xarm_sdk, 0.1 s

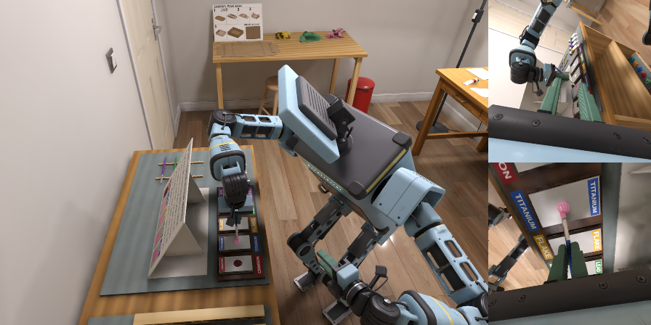R 498 -95 95, -9 -16 -98, 87 -49 0, 8. L 416 231 192, -13 -97 -21, -12 22 -97, 28. Base. Camera 887 565 972, -42 -65 -63, -83 55 -1
right.set_servo_cartesian([498.3, -94.9, 95.3, 180.0, 10.8, 60.6])
right.set_gripper_position(61)
left.set_servo_cartesian([416.2, 230.8, 192.0, -102.1, -8.4, 174.0])
left.set_gripper_position(217)
base.move(0.0, 0.0, 0.0)

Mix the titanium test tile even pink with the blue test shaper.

right.set_servo_cartesian([503.7, -84.0, 95.3, 180.0, 10.9, 60.6])
right.set_gripper_position(40)
